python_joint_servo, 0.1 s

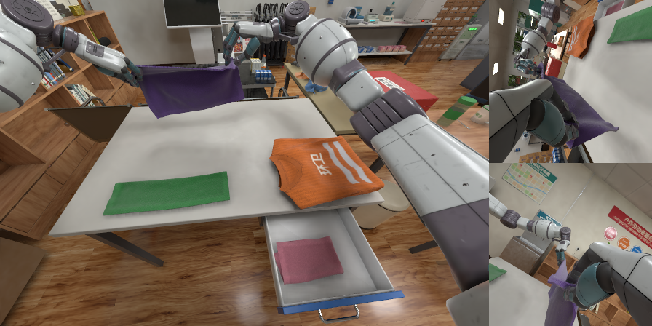R joints 107 23 -50 55 126 -76 -65, 908 -25 1141, 1 60 -80, 0 80 60, 0, tips 22 50 153, 29 69 155, 6 64 154. L joints 104 48 -51 68 107 -76 -99, 917 352 1083, 59 -12 -80, 20 98 0, 0, tips 22 -47 154, 30 -62 155, 5 -61 155. Torso joints 401. Base. Head -6 49. Camera 225 -7 1349, 66 -6 -75, -10 -100 0
right.servo_j([1.860, 0.409, -0.874, 0.956, 2.193, -1.320, -1.136])
right.gripper.move(0.000)
right.move_thumb(0.022, 0.050, 0.153)
right.move_index(0.029, 0.069, 0.155)
right.move_middle(0.006, 0.064, 0.154)
left.servo_j([1.819, 0.841, -0.893, 1.194, 1.863, -1.330, -1.726])
left.gripper.move(0.000)
left.move_thumb(0.022, -0.047, 0.154)
left.move_index(0.030, -0.062, 0.155)
left.move_middle(0.005, -0.061, 0.155)
torso.move(0.401)
base.move(0.000, 0.000, 0.000)
head.move(-0.098, 0.851)

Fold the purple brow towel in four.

right.servo_j([1.825, 0.402, -0.866, 0.957, 2.181, -1.308, -1.162])
right.move_thumb(0.025, 0.077, 0.142)
right.move_index(0.029, 0.050, 0.147)
right.move_middle(0.006, 0.055, 0.150)
left.servo_j([1.828, 0.842, -0.893, 1.172, 1.860, -1.347, -1.718])
left.move_thumb(0.025, -0.075, 0.142)
left.move_index(0.029, -0.043, 0.146)
left.move_middle(0.007, -0.052, 0.150)
head.move(-0.099, 0.852)
